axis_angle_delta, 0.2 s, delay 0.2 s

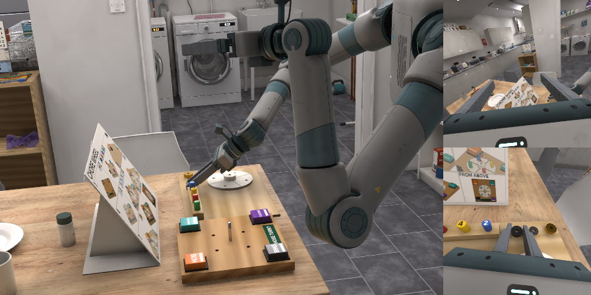R 706 -262 27, 78 -1 -63, -2 -100 -1, 30. L 573 205 539, 70 -70 -14, -71 -70 -11, 128. Base. Camera 484 1402 738, 7 -94 -33, -100 -5 -6

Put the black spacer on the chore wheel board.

right position: 0.0 0.0 1.4; rotation: -0.93 0.35 0.10 0.3; gripper: 0.0
left position: 0.0 0.0 0.0; rotation: 0.67 0.74 -0.02 0.1
base: 0.0 0.0 0.0
